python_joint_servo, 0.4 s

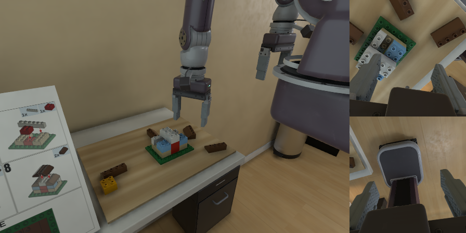R joints -15 15 17 128 0 20 15, 330 -115 228, 0 0 -100, 0 -100 0, 94. L joints -2 25 40 105 -2 9 -52, 367 178 121, 0 1 -100, -84 -54 0, 78. Torso joints 805. Base. Camera -39 471 379, 77 -45 -45, -51 -86 1
right.servo_j([-0.268, 0.267, 0.303, 2.233, -0.003, 0.340, 0.270])
right.gripper.move(0.094)
left.servo_j([-0.041, 0.441, 0.699, 1.836, -0.043, 0.163, -0.915])
left.gripper.move(0.078)
torso.move(0.805)
base.move(0.000, 0.000, 0.000)

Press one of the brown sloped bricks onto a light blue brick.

right.servo_j([-0.267, 0.267, 0.303, 2.233, -0.001, 0.340, 0.268])
left.servo_j([-0.271, 0.501, 0.798, 1.805, -0.054, 0.042, -0.036])
